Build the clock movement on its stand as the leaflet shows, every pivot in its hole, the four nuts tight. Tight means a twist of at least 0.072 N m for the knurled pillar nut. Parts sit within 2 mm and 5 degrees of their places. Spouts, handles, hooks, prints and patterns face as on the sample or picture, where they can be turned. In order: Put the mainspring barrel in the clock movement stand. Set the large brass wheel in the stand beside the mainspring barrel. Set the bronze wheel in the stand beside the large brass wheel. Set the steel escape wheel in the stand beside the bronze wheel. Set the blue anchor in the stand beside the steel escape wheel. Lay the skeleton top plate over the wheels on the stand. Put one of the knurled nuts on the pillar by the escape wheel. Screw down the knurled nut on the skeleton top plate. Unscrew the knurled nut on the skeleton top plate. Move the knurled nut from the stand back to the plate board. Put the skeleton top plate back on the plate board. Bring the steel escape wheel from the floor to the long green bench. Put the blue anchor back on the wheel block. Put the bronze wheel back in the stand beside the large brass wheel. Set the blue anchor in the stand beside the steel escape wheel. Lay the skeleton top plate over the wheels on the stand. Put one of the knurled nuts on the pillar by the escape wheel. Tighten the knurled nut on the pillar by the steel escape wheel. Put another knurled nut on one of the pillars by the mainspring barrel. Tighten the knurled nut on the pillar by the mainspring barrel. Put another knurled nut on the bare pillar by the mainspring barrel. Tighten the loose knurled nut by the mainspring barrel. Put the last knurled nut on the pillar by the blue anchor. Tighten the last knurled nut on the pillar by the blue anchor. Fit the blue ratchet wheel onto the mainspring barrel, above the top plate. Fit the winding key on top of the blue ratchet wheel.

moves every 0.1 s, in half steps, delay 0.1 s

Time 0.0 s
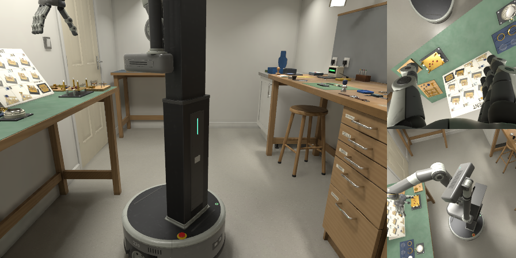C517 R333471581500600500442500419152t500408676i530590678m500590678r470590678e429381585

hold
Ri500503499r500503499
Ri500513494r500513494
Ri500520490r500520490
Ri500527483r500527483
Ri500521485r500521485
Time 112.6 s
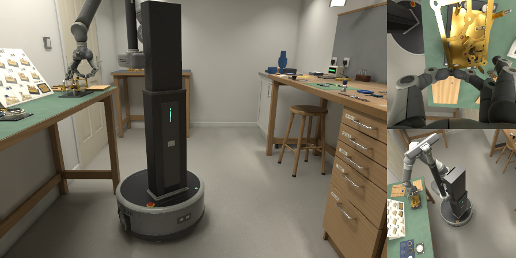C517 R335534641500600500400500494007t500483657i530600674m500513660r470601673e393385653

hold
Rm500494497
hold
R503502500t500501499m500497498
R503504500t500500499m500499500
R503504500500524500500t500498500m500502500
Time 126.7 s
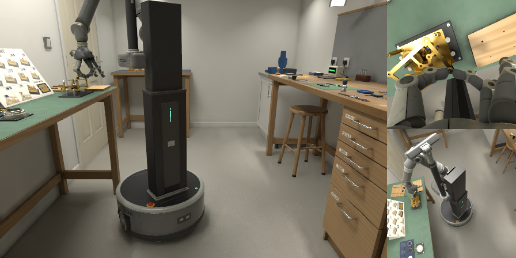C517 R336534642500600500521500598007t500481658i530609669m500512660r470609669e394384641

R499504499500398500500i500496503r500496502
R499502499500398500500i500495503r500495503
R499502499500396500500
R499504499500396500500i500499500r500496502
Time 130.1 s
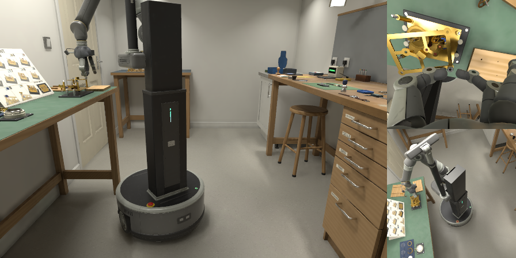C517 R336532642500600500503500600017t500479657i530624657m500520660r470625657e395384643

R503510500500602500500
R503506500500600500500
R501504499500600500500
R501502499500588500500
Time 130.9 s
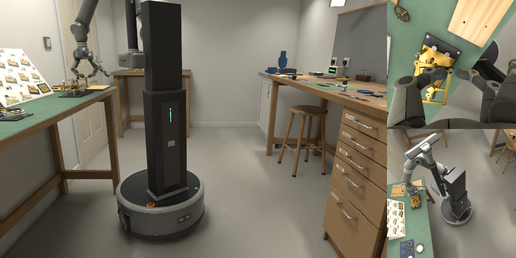C517 R336534642500600500591500542017t500479657i530624657m500520660r470625657e394385635

hold
hold
Rt500502500m500498500
R500500500t500506500m500495500
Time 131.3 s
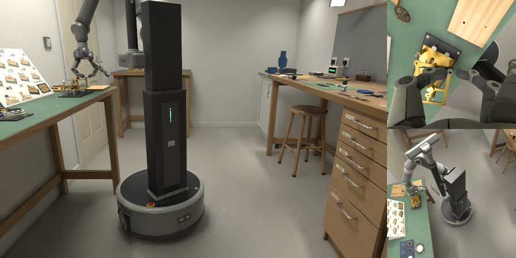C517 R336534642500600500591500542017t500479657i530624657m500520660r470625657e394385635

Rm500495500
Rt500499500m500495500
Rt500498500m500495500
Rt500499500m500499500
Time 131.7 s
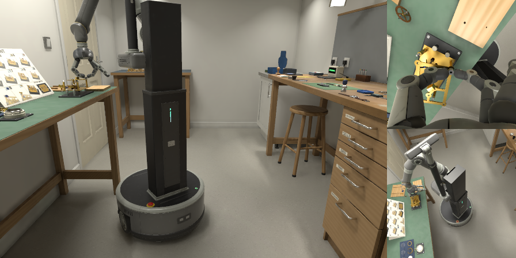C517 R336534642500600500591500542009t500482658i530624657m500514660r470625657e394385635

Rt500503499i500498502m500498498r500497502
Rt500504498i500494505m500497497r500493506
Ri500493506m500496498r500492506
R500500500500468500500t500504499i500492506r500493506
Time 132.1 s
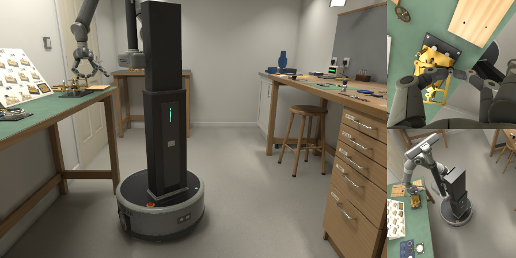C517 R336534642500600500591500542008t500482657i530621660m500513659r470620660e394385635

R500500500500426500500i500492506r500492506
R500500503500404500500t500503499i500492506r500493505
R500502503500398500500i500492505r500492505
R500502500501396499500i500492505r500492505
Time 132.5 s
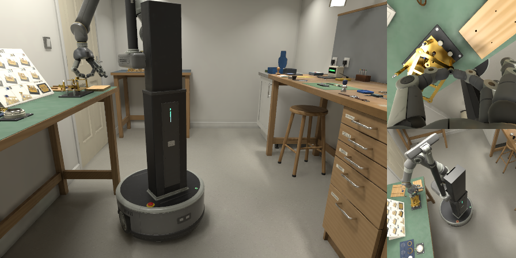C517 R336534642500600500554500584007t500482658i530611667m500513660r470611667e394384640

R501502501501396499500t500504498i500492505m500496498r500492505
R501502501500398500500i500492505r500492504
R499502501500398500500i500492504m500495498r500492504
R499502501500396500500r500493503
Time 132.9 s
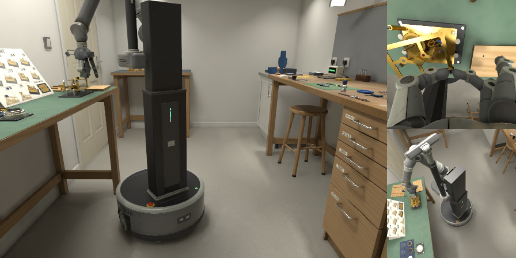C517 R336534642500600500479500598007t500482658i530602673m500513659r470601673e394384645

R500502500500396500500i500496502
R501502501500398500500i500497501r500497502
R501502501501398499500
R500502500501396499500
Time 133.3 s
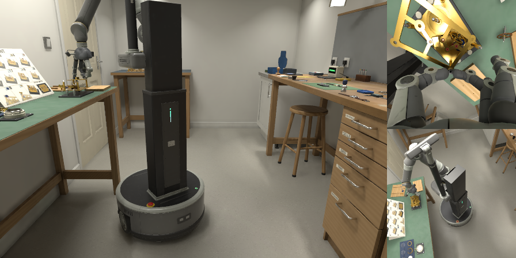C517 R336534642500600500416499554007t500482658i530596676m500513660r470596676e393385651

R499502499500398500500
R499500499500428500500
R500498500500470500500
R500498500
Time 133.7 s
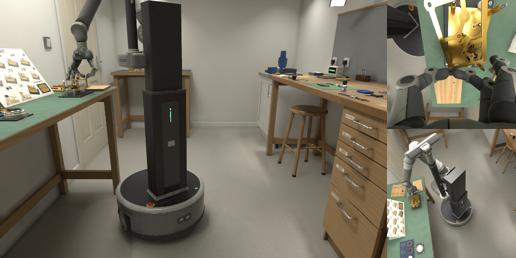C517 R335534642500600500400500496007t500482658i530595676m500513660r470595676e393385654

R500496500
hold
R500496500
hold
hold
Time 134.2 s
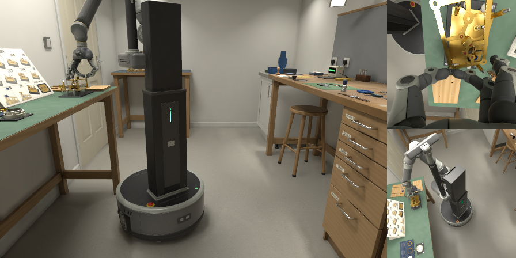C517 R335533642500600500400500495007t500482658i530595676m500513660r470595676e394385654

R500500500t500504498
R500504500500506497500t500502499m500498499
R501506501499536499500t500499500m500501500
R500506503500568500500t500498500m500502500
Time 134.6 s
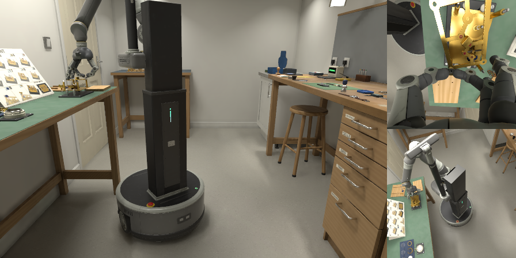C517 R335533642501600500400501501007t500482658i530595676m500513660r470595676e393385654

R501506501500584500500t500496500m500503500
R500506497500580500500t500495500m500505500
R493504490500548500500
R486500483500516500500t500499500i500508496m500503500r500508496
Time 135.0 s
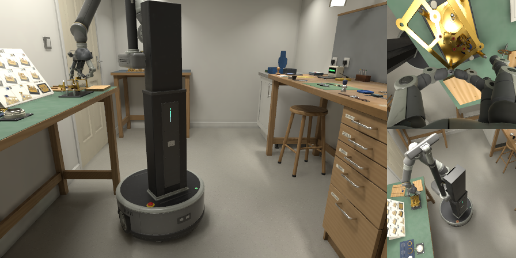C517 R335535641501600500417501555015t500478658i530595676m500517660r470595676e392385650

R486500488i500519490m500502500r500517491
R491500506i500520488r500520488
R506500535i500518488r500519487
R522500554i500512491
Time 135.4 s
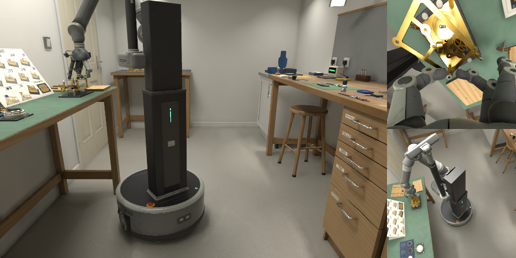C517 R333535641501600500418501557019t500477658i530613666m500520660r470613667e391386650

R531500532r500507494
R526502486t500504499
R507500446t500502500i500502498r500503497
R484498438r500505496
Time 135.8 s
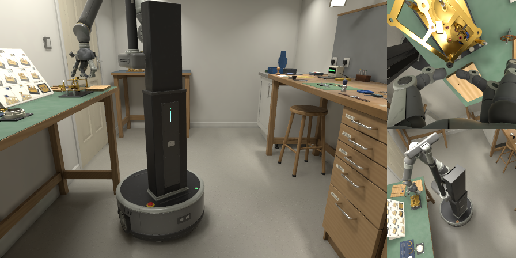C517 R338535643500600500418501558018t500478658i530623659m500520660r470620661e394384650

R472500474
R474502519i500501499m500496499
R493500554r500501499
R519500563m500499500
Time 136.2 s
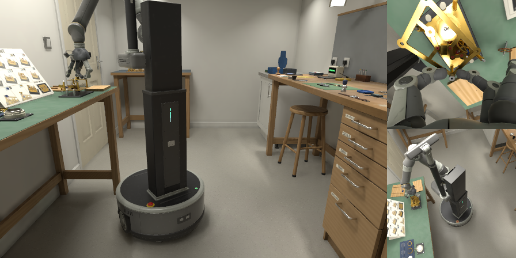C517 R333535640501600500418501557018t500478658i530624657m500520660r470625657e391386650

R528500532t500502499
R524502485
R507500446
R484500438
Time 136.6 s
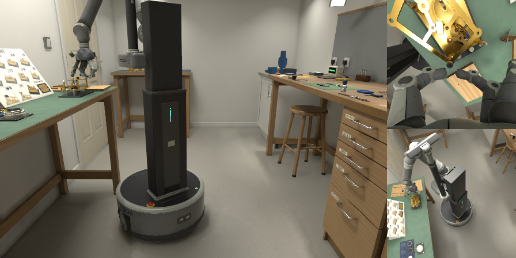C517 R338535643501600500418501557018t500478658i530624657m500519660r470624657e394384650

R472500474
R474502519
R495500552
R520500561
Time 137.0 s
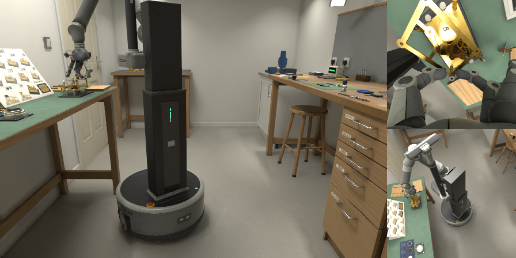C517 R333535641501600500418501557018t500478658i530624657m500520660r470624657e391386650

R528500532
R523502486
R505500448
R485498436
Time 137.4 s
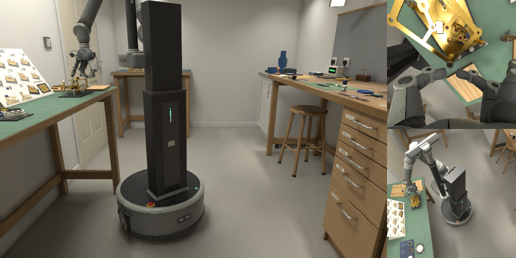C517 R338535643501600500418501557018t500478658i530624657m500519660r470624657e394384650

R474500473m500498499
R474502517m500496498
R493500554m500499499
R519500563
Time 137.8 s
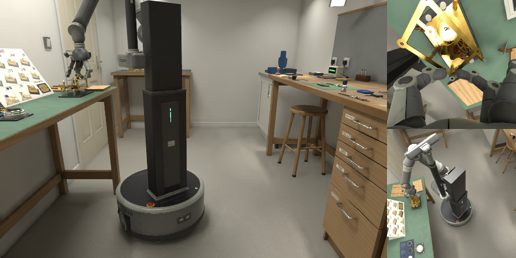C517 R333535640501600500418501557018t500478658i530624657m500519660r470624657e391386650

R528498532
R524500485
R507500446
R484500438
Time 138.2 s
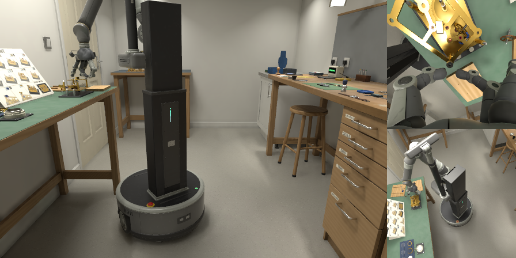C517 R338535643500600500418501557018t500478658i530624657m500519660r470624657e394384650

R471502473
R474502517m500496499
R495498552m500499500
R519500563
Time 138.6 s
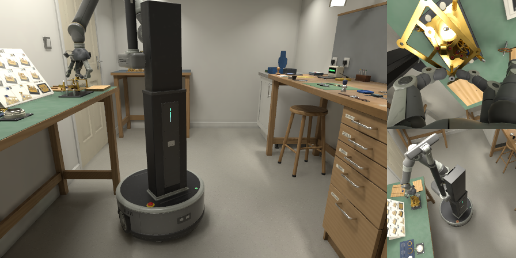C517 R333535640501600500418501557018t500478658i530624657m500520660r470624657e391386650

R528500532
R523502486
R507500446
R485498436
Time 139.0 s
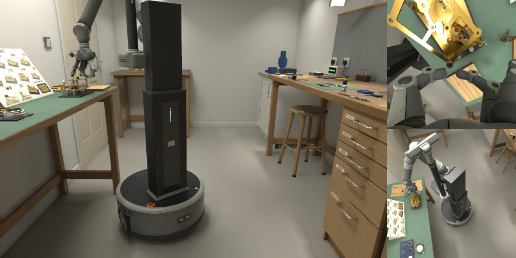C517 R338535643501600500418501557018t500478658i530624657m500520660r470624657e394384650

R472500474
R474502519m500496499
R493500554
R520500561
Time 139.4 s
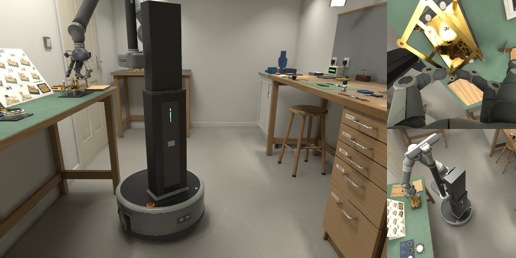C517 R333535640501600500418501557019t500478658i530624657m500520660r470624657e391386651

R529500530
R523502486
R505500448
R485498436
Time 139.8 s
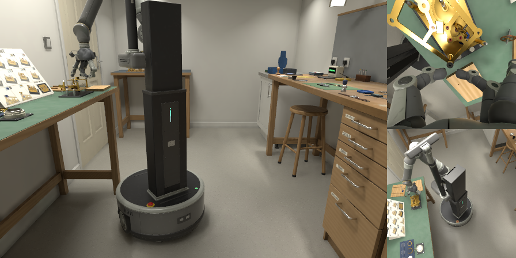C517 R338535643500600500418501557018t500478658i530624657m500519660r470624657e394384650

R476500467m500498499
R479500507m500496499
R494496528m500499500
R512496530
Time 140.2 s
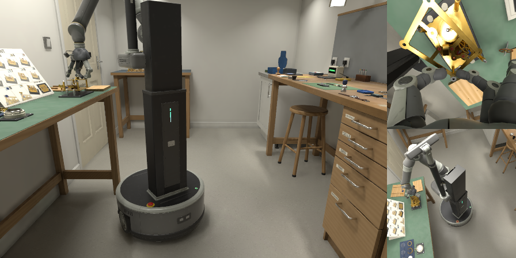C517 R334534639501600500418501557018t500478658i530624657m500519660r470624657e392385649

R511496517
R504498504
hold
hold
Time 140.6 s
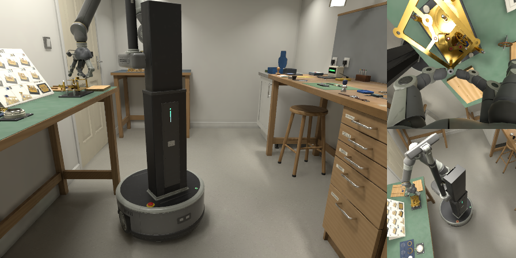C517 R336534642501600500418501557017t500478658i530624657m500519660r470624657e393385650

R501502501501546501500
R503504503501590501500
R503502500500602500500
R501500501500604500500
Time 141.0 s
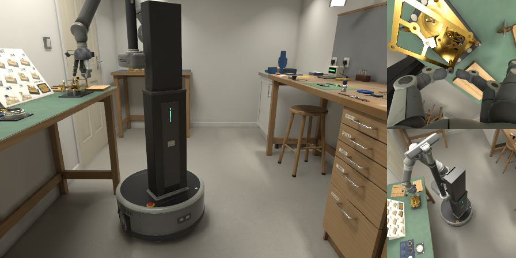C517 R336534642500600500450500587017t500478658i530624657m500519660r470624657e393385646

R501500501500604500500
R501500499500604500500
R501500499500604500500
R501500499500602500500
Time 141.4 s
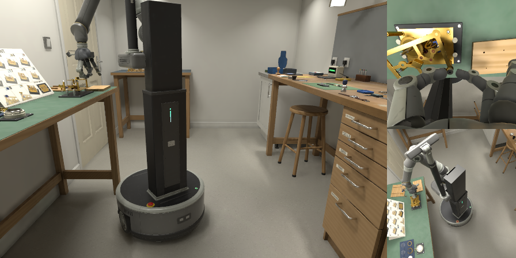C517 R336534642500600500529500596017t500478658i530624657m500519660r470624657e393385641

R501500499500602500500
R501500499500596500500
R500500500501558501500
R501500501501518501500
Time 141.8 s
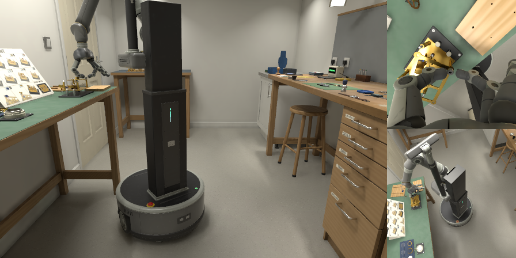C517 R336534642500600500585500552017t500478658i530624657m500519660r470624657e394385636

R501500501500502500500
hold
Rt500504500m500496500
Rm500495500
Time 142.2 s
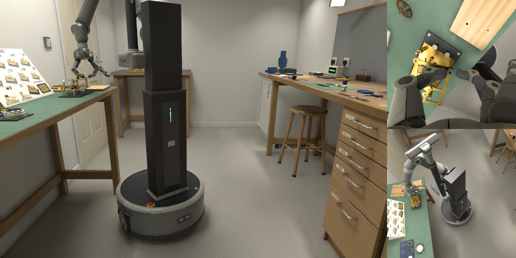C517 R336534642500600500587500549017t500478658i530624657m500519660r470624657e394385636

Rt500501500m500495500
Rt500498500m500495500
Rt500498500m500495500
Rt500500499m500499499
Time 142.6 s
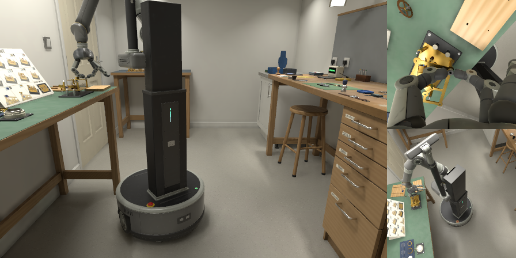C517 R336534642500600500587500550011t500479658i530624657m500513660r470624657e394385636

Rt500505498i500497502m500496497r500498502
Rt500508496i500493506m500491494r500494505
R500500500500494500500t500508496i500492506m500489494r500493506
R500500500500464500500t500504498i500492506m500494497r500492506
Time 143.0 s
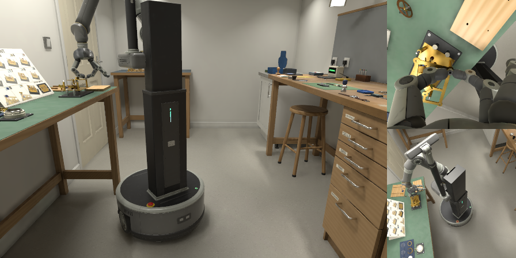C517 R336534642500600500586500551008t500481657i530618662m500512659r470620661e394385636

R500500500500432500500t500503499i500492506m500496498r500492506
R500500500500418500500i500494504
R500500500501414499500i500494504m500495498r500494504
R500500500501414499500t500502500i500497502m500497499r500497501
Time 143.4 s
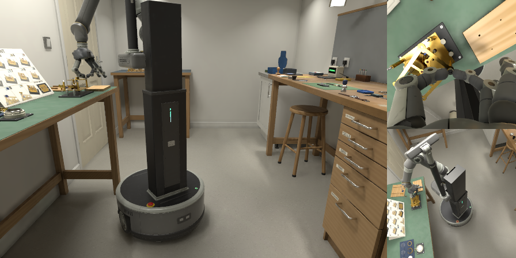C517 R336534642500600500543500590008t500481657i530610668m500512659r470611667e394384640

R499500501500416500500i500501500r500499500
R499500501500416500500i500503498r500502498
R500500500500416500500
R500500500500416500500t500503499i500502499m500495498r500502499
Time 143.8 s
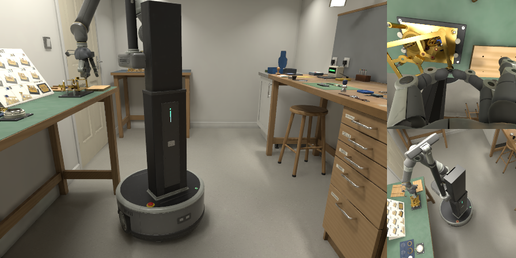C517 R336534642500600501480499598007t500481657i530611667m500512659r470611667e394384644

R500500500500416500500
R499500499500414500500t500504498i500498501m500494497r500499501
R499500499500414500500t500505498i500497502m500493497r500497502
R499498499500416500500i500496502m500492497r500496503
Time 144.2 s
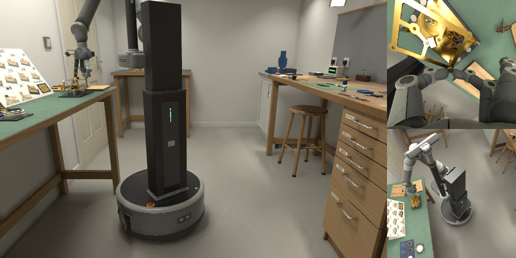C517 R336534642500600501424499565007t500482658i530611668m500512660r470611667e394384649

R500498497500416500500t500505498i500496503m500491496r500495503
R500498497500416500500t500506497i500495503m500489495r500495503
R501498499500422500500t500507497i500495503m500489494r500495503
R501498499500452500500t500507496i500496502m500488493r500495503
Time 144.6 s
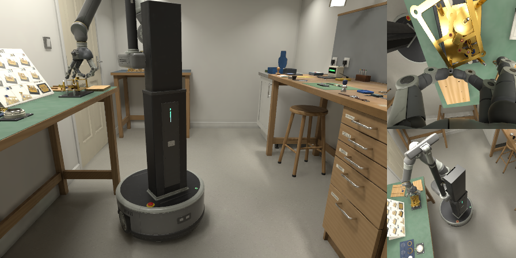C517 R335533642499600500400499507007t500482658i530605671m500512661r470606671e394385653

Rt500508496i500495503m500487492r500495503
Ri500495503m500486492r500495503
Ri500494503m500485491r500495502
hold
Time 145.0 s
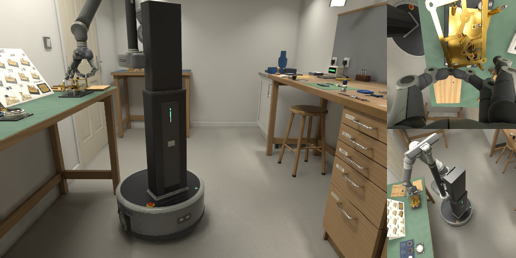C517 R335533642499600500400499500007t500482658i530600674m500513661r470599674e394385654

R503498500t500508495i500496501r500496502
R503496500
hold
R503494500i500499501r500498501
hold
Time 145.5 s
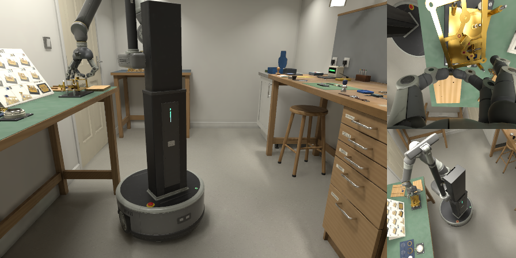C517 R335533642499600500400499500007t500482658i530596675m500513661r470596676e394384654

hold
R500500500
hold
hold
R500496500
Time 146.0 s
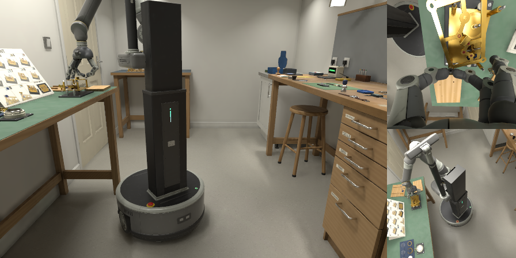C517 R336532642499600500400499500007t500482658i530595676m500513661r470595676e395384654

R500494500
R500490500
R500490500
R500494500
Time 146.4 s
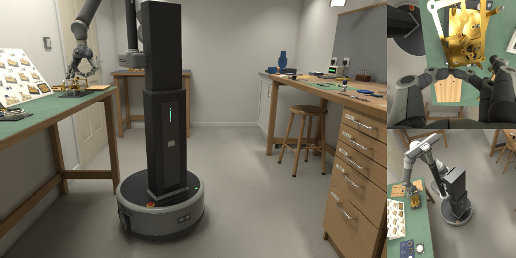C517 R336531642499600500400499501007t500482658i530595676m500513661r470595676e396384654

hold
hold
R501488501
R500476503
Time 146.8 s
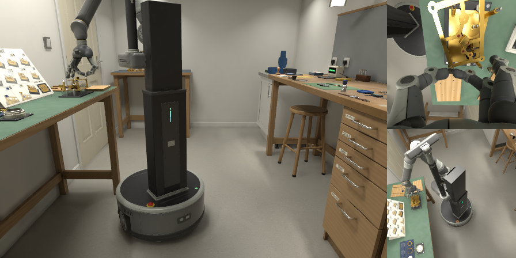C517 R336529642499600500400499501007t500482658i530595676m500513661r470595676e397383653

R493474510500504500500
R481478521500510500500
R464488543499522499500
R448498564499532499500
